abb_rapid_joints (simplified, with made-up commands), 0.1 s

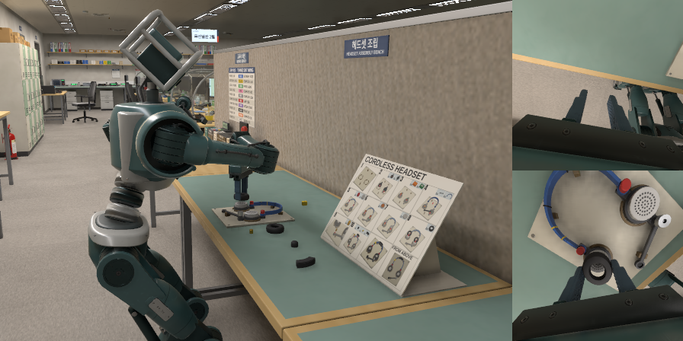R joints 77 -14 -86 78 -104 94 -49, 357 163 65, 0 0 -100, -65 -76 0, 48. L joints 110 118 -88 134 -83 111 17, 202 449 182, 0 0 -100, -1 -100 0, 37. Torso joints 329. Base. Camera -121 -1472 517, 30 93 -21, 95 -31 0
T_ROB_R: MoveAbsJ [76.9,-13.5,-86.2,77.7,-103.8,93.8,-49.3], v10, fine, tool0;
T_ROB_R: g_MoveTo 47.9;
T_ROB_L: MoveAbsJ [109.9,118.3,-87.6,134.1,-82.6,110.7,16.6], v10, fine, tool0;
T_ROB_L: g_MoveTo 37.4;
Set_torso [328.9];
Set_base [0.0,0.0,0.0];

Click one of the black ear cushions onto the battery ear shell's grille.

T_ROB_R: MoveAbsJ [76.2,-13.3,-86.9,77.8,-104.3,93.2,-49.2], v50, fine, tool0;
T_ROB_R: g_MoveTo 38.3;
Set_base [0.1,-0.1,0.0];
